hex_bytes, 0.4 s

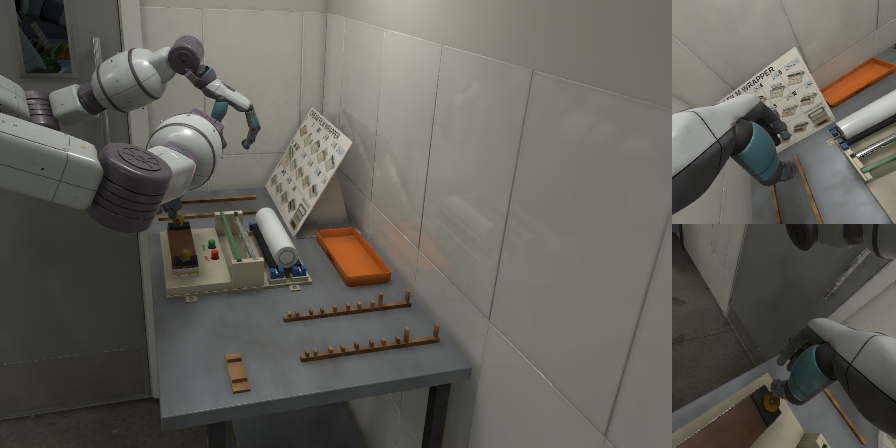R -395 581 1420, 0 100 0, -76 0 65, 28, tips 27 36 153, 34 84 155, 9 84 155. L -251 443 1580, 0 100 -1, -95 -1 -30, 41, tips 21 -27 153, 33 -88 154, 9 -89 154. Base. Camera 1476, 2 39 92, 100 -5 0

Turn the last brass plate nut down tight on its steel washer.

86B6728007FF7ED791B717CD7D2806800800800800800800800800800800800800A938008008008008008008008008008048027FF
